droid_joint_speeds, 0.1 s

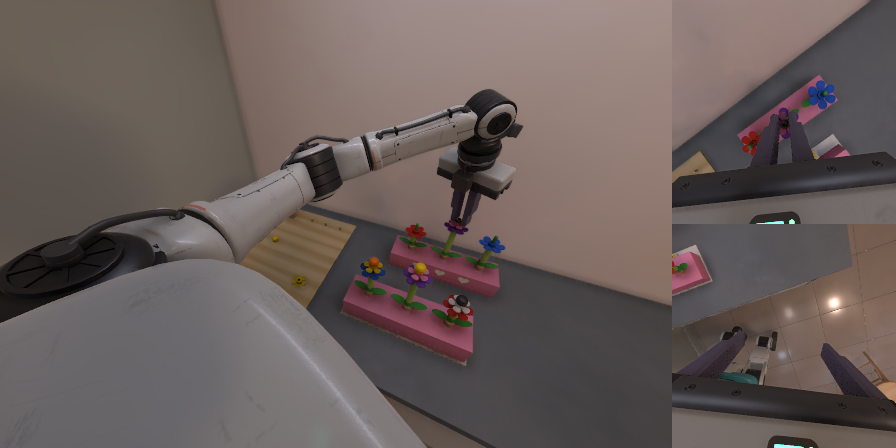R joints -29 130 54 112 128 -92 51, 365 -246 339, 0 0 -100, 0 -100 0, 128. L joints 81 29 -63 68 65 -93 31, 647 227 194, 28 -1 -96, -4 -100 0, 16. Torso joints 392. Base. Head 51 40. Camera 123 66 551, 48 60 -64, 78 -63 0

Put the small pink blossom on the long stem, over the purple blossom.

[0.00, 0.00, 0.00, 0.00, 0.00, 0.00, 0.00, 0.00, 0.00, 0.00, 0.00, 0.01, 0.00, 0.00, 0.01, 0.76, 0.000, 0.000, 0.000, 0.00, 0.00, 0.00]
